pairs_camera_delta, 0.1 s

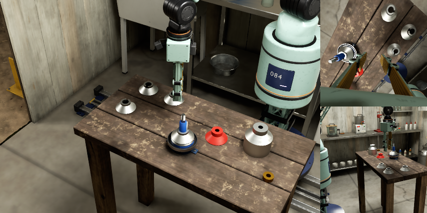R 68 -63 1609, 1 78 62, 10 -62 78, 59. Camera 1124, 0 -77 -64

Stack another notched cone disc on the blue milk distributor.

position x=-5 y=-17 z=+64 rotation rx=+1.2 ry=+4.4 rz=+4.0
